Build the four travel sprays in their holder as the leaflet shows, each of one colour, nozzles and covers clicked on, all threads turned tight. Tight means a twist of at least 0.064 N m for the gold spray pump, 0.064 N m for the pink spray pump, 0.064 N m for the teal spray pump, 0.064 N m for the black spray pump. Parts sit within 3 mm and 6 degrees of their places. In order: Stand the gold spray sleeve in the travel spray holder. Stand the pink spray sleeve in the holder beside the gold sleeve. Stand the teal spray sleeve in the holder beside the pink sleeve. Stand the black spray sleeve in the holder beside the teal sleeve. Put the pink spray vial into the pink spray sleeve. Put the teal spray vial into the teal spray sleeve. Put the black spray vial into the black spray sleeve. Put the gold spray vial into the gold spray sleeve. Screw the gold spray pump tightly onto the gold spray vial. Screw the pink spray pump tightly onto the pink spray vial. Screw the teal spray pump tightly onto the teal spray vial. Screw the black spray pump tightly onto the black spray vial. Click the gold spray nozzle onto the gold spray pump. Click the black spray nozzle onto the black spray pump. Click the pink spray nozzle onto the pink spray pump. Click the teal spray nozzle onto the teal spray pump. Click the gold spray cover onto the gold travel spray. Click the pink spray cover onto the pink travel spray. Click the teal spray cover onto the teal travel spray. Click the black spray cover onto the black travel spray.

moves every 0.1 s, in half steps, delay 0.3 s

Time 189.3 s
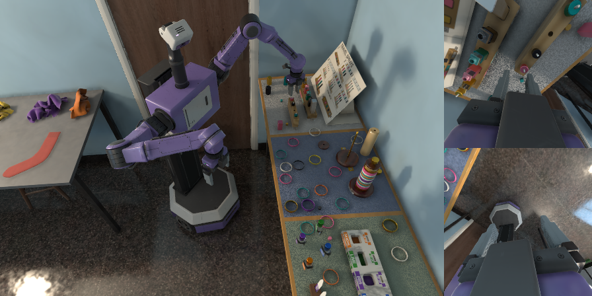C550 R479741420500600500441500419094e397700418 L583791587500600501412501452036e522678578

hold
hold
L499524502
L497546505
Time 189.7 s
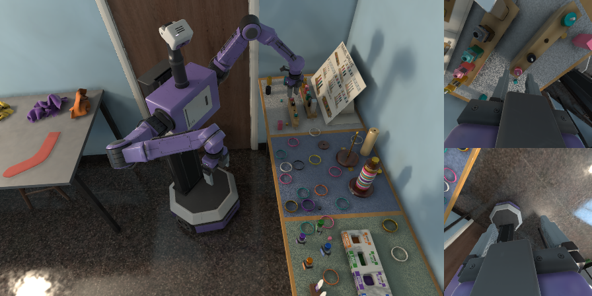C550 R479741420500600500441500419094e397700418 L582791586500600500414500449036e522678578

L497552505
L500538504
L502520501
L500506500501500498464
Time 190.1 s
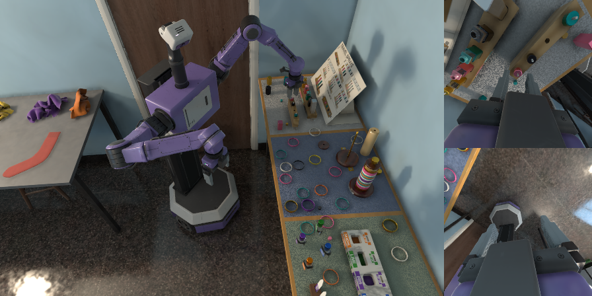C550 R479741420500600500441500419094e397700418 L582795586500600500414500449036e525680579

hold
L498500499500500500500
hold
L500498500500496500500
